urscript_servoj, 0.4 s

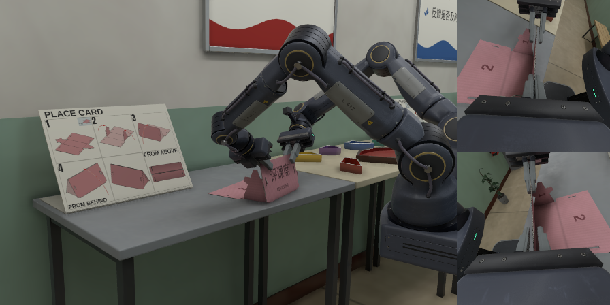R joints -3 48 -1 83 39 66 76, 508 -8 100, -19 80 -56, 97 7 -23, 16. L joints 22 41 16 88 26 66 79, 499 132 104, -8 -82 -56, -97 -7 23, 1. Torso joints 427. Camera -172 1211 365, 59 -79 -17, -80 -60 0
servoj([-0.0523, 0.8384, -0.0091, 1.4440, 0.6813, 1.1582, 1.3267]) # right
rq_move(219) # right
servoj([0.3913, 0.7112, 0.2771, 1.5319, 0.4534, 1.1552, 1.3763]) # left
rq_move(252) # left
set_torso([0.427])

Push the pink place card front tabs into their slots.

servoj([0.0197, 0.7895, -0.0295, 1.3748, 0.6460, 1.2862, 1.3128]) # right
rq_move(255) # right
servoj([0.3890, 0.7112, 0.2756, 1.5308, 0.4510, 1.1557, 1.3798]) # left
rq_move(255) # left
